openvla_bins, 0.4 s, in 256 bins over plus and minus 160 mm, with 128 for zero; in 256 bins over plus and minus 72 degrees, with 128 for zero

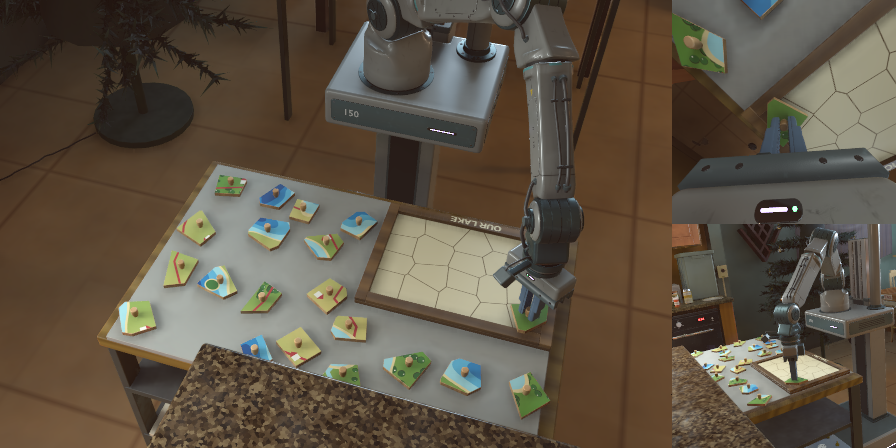R 339 150 1283, 2 70 71, -61 -56 57, 11. Base. Camera 1864, 0 -69 -72

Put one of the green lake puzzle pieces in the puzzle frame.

126 120 132 128 128 130 1 128 128 128
